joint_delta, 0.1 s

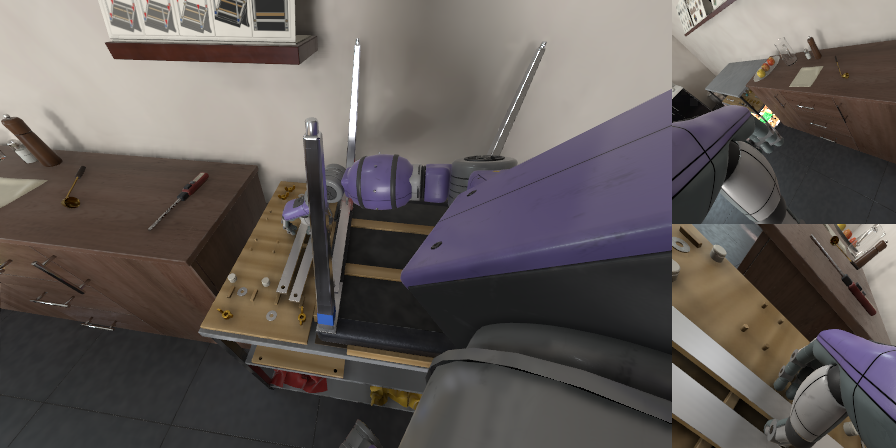R joints 64 67 -51 95 65 -40 -10, 536 -352 27, 9 -16 -98, 85 53 -1, 31, tips 15 24 125, 24 70 125, 6 70 125, -10 40 66. L joints 28 125 36 77 118 -89 8, 435 408 580, 0 0 -100, -100 0 0, 96, tips 15 12 123, 21 -106 124, 4 -106 125, -13 -107 122. Torso joints 384. Base. Head -50 45. Camera 153 -62 522, 45 -54 -71, -77 -64 0

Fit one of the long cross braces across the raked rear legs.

R499500500499500501500499t500500499i500499500m500500500r500500500 B500500500
